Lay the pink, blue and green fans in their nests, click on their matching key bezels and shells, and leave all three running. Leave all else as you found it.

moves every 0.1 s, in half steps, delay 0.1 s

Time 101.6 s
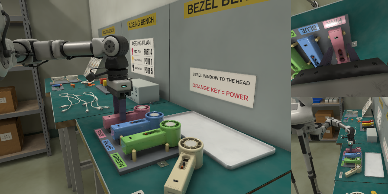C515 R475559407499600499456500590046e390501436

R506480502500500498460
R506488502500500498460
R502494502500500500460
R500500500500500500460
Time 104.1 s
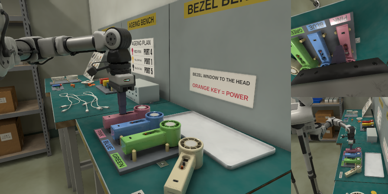C515 R479554402500600499456500590000e395499437

R537502430500502500500
R529506444
R518512466
R508516484
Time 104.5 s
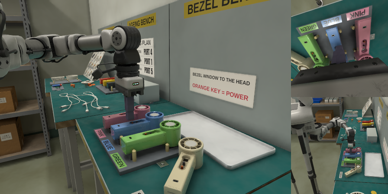C515 R486555389500600500456500590000e410498439

R504516496
R502512500
hold
hold
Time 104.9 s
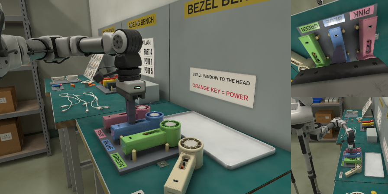C515 R487556388500600500456500590000e412499439

hold
R502498498
R504490494
R512486476
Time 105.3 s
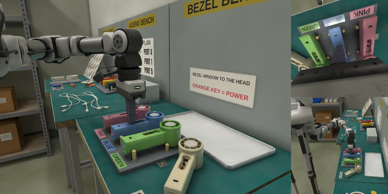C515 R487556387500600499456500590000e412499439

R522486458e554500497
R533492438
R539498428
R535502430
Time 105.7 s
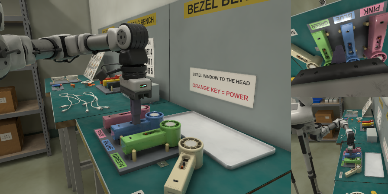C515 R492554378500600500456500590000e422498439

R527506442
R518510464
R508514484
R502516496
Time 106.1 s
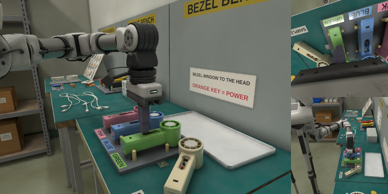C515 R497555368499600500456500590000e437498436

R500512500
R500508500
hold
hold
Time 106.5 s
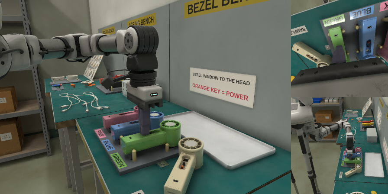C515 R497556368500600500456500590000e437498436

hold
R500502500
R498492502500500500540
R492466510500500500540
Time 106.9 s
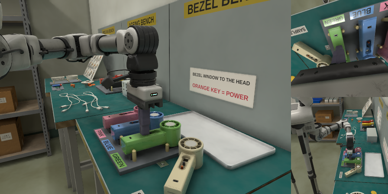C515 R497556368500600500456500590000e437498436

R482440520500500500540
R472420532500500500540
R464414538500500500540
R462418540500500502531
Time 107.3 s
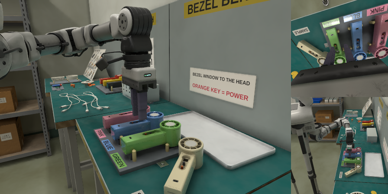C515 R493544372500600500456500590036e431493437

R464426536e444458501
R476450526e454456499
R486472514e468460496
R496490506e488478496
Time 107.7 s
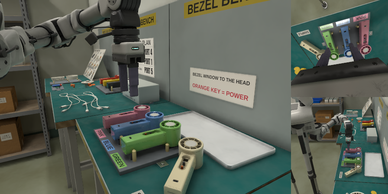C515 R487531379500600499456500590060e420485438

R500496502
hold
hold
hold
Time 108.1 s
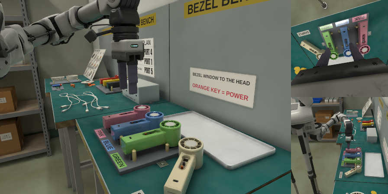C515 R487530379499600499456500590060e418482437

hold
hold
hold
hold
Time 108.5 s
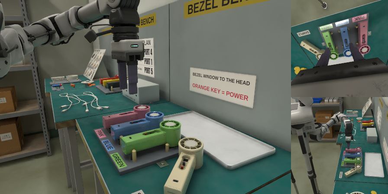C515 R487530379499600499456500590060e418482437

hold
hold
hold
hold
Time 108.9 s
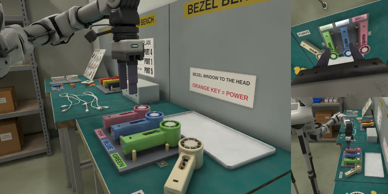C515 R487530379499600499456500590060e418482437

hold
hold
hold
hold
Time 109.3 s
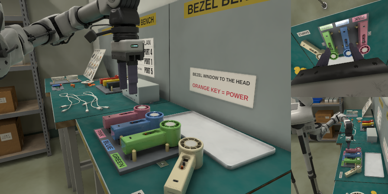C515 R487530379499600499456500590060e418482437

hold
hold
hold
hold
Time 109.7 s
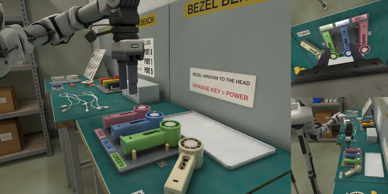C515 R487530379499600499456500590060e418482437

done
